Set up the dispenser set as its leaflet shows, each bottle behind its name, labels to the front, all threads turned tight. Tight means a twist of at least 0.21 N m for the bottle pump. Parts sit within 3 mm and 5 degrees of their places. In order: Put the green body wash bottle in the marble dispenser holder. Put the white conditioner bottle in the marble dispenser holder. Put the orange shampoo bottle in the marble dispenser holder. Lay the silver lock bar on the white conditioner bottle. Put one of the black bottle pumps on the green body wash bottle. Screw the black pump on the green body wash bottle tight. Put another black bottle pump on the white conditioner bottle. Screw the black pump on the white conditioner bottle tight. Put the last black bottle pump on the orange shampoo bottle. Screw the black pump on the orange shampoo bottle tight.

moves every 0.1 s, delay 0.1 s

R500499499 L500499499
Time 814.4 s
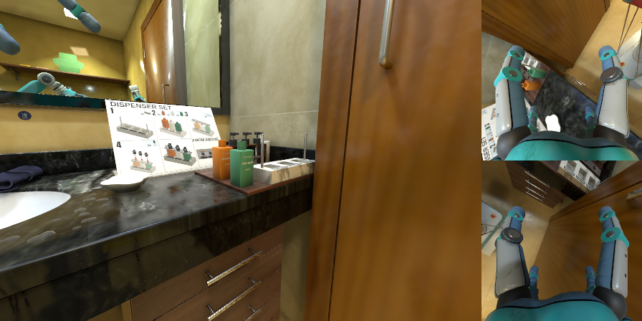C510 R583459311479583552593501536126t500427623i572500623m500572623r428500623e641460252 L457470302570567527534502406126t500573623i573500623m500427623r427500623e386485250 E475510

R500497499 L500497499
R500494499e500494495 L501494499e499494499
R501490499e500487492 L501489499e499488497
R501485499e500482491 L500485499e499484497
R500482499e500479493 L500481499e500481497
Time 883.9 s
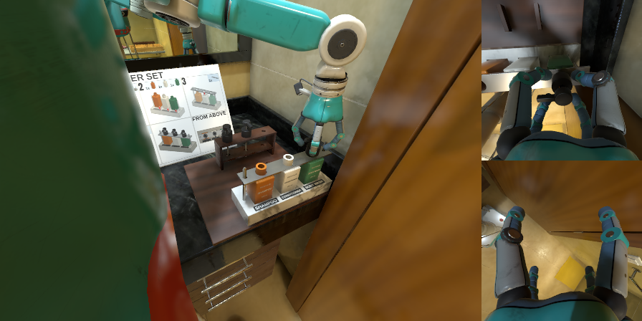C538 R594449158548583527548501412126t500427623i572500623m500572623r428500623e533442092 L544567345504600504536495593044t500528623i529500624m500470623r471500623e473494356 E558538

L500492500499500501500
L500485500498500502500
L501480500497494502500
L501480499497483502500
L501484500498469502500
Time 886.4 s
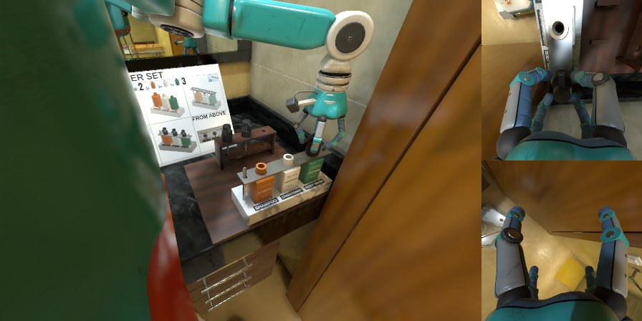C538 R594449158548583527548501412126t500427623i572500623m500572623r428500623e533442092 L544566345500600500407500537038t500525623i525500624m500473623r474500623e474499354 E558538

Lt500495500i494500500m500505500r505500500
Lt500495500i494500500m500505500r505500500
Lt500497500i498500500m500505500r505500500
Lt500501500i499500499m500505500r506500500
Lt500496498i493500497m500504498r505500498
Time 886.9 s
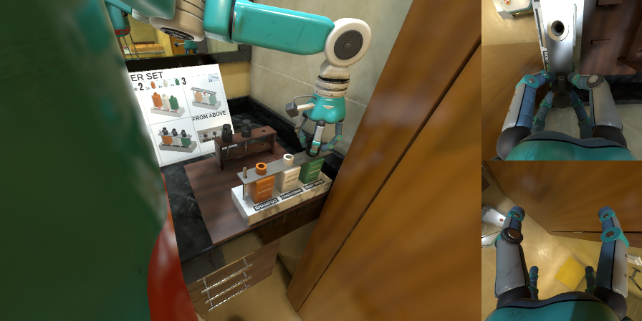C538 R594449158548583527548501412126t500427623i572500623m500572623r428500623e533442092 L544568345500600500407500537030t500522624i522500624m500479624r479500624e474499354 E558538

Lt500491496i486500494m500509495r510500495
L499499500500501500500t500489496i484500494m500511495r512500494
L500499500500509500500m500511495
L500498500500520500500i486500494
L500499500500536500500
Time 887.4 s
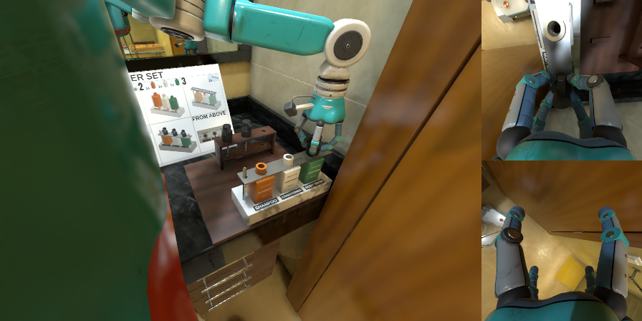C538 R594449158548583527548501412126t500427623i572500623m500572623r428500623e533442092 L544568345500600500417500555027t500520623i520500624m500480623r480500623e474499354 E558538

L500499499500548500500
L500499500501554500500
L500499500501556500500
L499500499501556500500e502491502
L499500499501554500500
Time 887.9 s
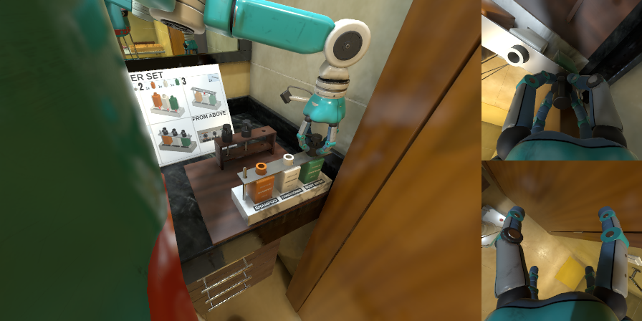C538 R594449158548583527548501412126t500427623i572500623m500572623r428500623e533442092 L544568345500600500491500600027t500520623i520500623m500480623r480500623e475496355 E558538

L500499500500543500500
L500499500500529500500
L500499500500515500500
hold
hold
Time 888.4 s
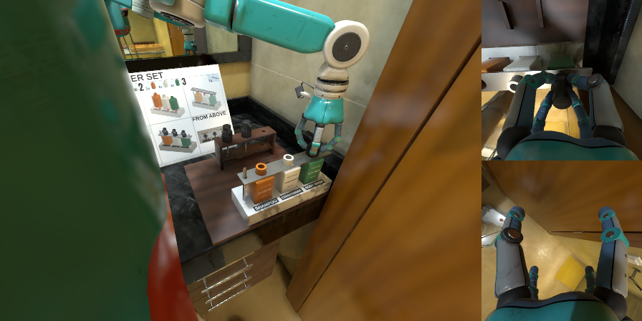C538 R594449158548583527548501412126t500427623i572500623m500572623r428500623e532442092 L544568345500600500537500593027t500520623i520500623m500480623r480500623e476494355 E558538

Lt500493497i490500496m500508497r509500496
Lt500498499i496500499m500503499r503500499
Lt500501500i501500500m500499500r499500500
Lt500502500i502500500m500498500r498500500
Lt500503500i503500500m500497500r497500500
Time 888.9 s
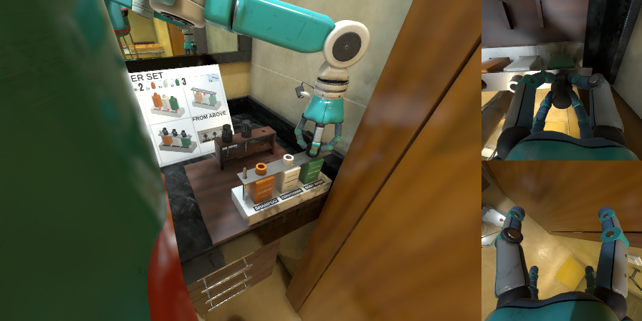C538 R594449158548583527548501412126t500427623i572500623m500572623r428500623e533442092 L544568345500600500537500593030t500522623i522500624m500478623r478500623e476494355 E558538

Lt500504500i504500500m500496500r496500500
Lt500506500i507500499m500493500r494500500
Li505500499m500495500
Lm500497500
Li501500500
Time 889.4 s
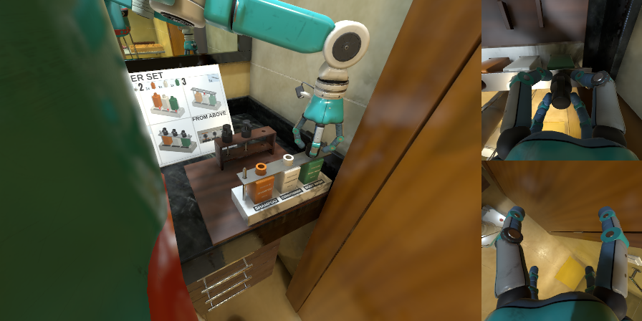C538 R594449158548583527548501412126t500427623i572500623m500572623r428500623e533442092 L544568345500600500537500593043t500529623i528500623m500472623r472500623e476494355 E558538

hold
hold
L500496499
L500490499
L499483500500499500500
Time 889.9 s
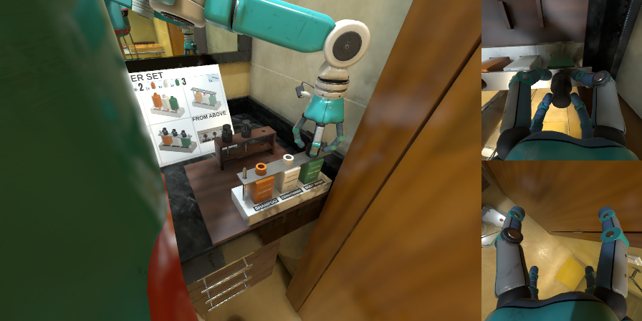C538 R594449158548583527548501412126t500427623i572500623m500572623r428500623e532442092 L544567345500600500537500593043t500529623i529500623m500472623r472500623e475494355 E558538

L499478500500494500500
L499476500500486500500
L500482499500470500500
L500491500500456500500
L499497500499448499500
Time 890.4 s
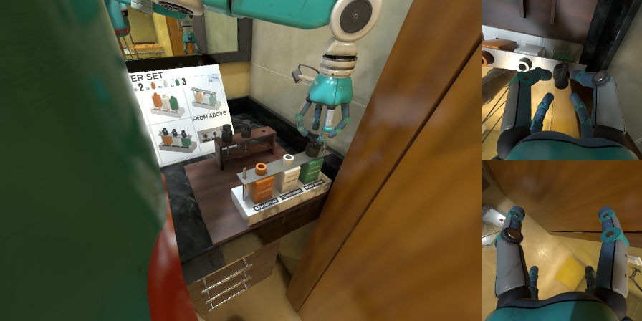C538 R594449158548583527548501412126t500427623i572500623m500572623r428500623e532442092 L544558345500600500496500600043t500529623i529500623m500472623r472500623e474491356 E558538

L499498500499445499500e498503500
L499498500499444500500
L500498499499443500500
L500499499499443500500
L500499500499444500500
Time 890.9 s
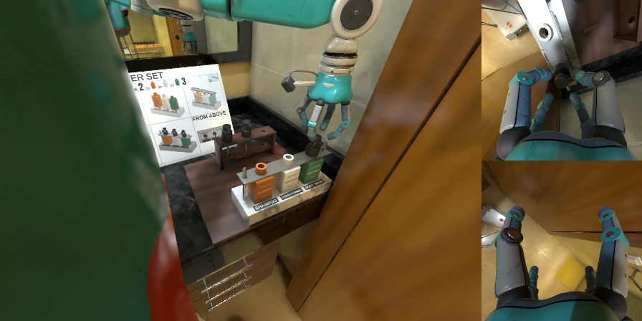C538 R594449158548583527548501412126t500427623i572500623m500572623r428500623e533442092 L544557345500600500412500548043t500529623i529500623m500472623r472500623e474493356 E558538

L499499500499444500500
L499498500500444500500
L500498500500444499500e499504499
L500499500499444499500
L499498500499444499500
